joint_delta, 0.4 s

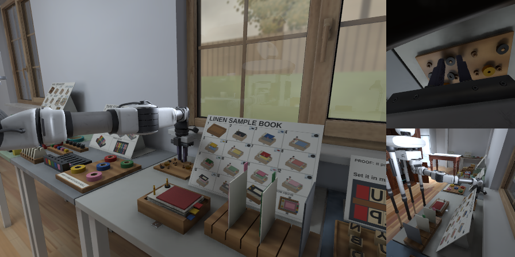R joints 17 88 -96 48 -88 84 -150, 921 79 33, 0 1 -100, 1 -100 -1, 25. Torso joints 605. Base. Camera 222 -593 392, 74 64 -21, 65 -76 -1

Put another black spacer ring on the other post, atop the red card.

R499499500499500499500490 B500500500
